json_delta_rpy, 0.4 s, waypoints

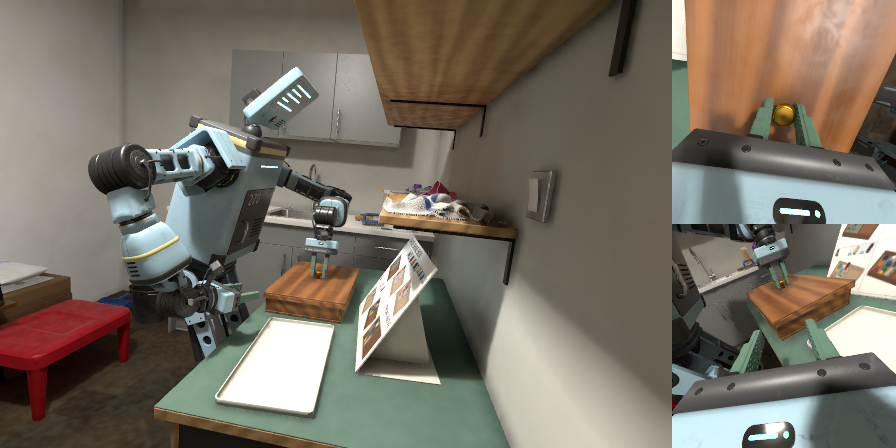R 220 -359 904, 39 91 -12, 92 -40 -6, 59. L 352 -48 886, 0 -23 -97, -100 -1 0, 29. Base. Camera 607 -1270 1259, -17 97 -15, 98 18 9

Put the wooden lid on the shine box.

{"right": {"position": {"x": 0.0, "y": 0.4, "z": 0.9}, "rotation": {"roll": -0.2, "pitch": 0.0, "yaw": 0.6}}, "left": {"position": {"x": 0.0, "y": 0.0, "z": -10.0}, "rotation": {"roll": -0.2, "pitch": 0.7, "yaw": 0.0}, "grip": 0.00}, "base": {"forward": 0.1, "left": -0.1, "turn_left": 0.0}}
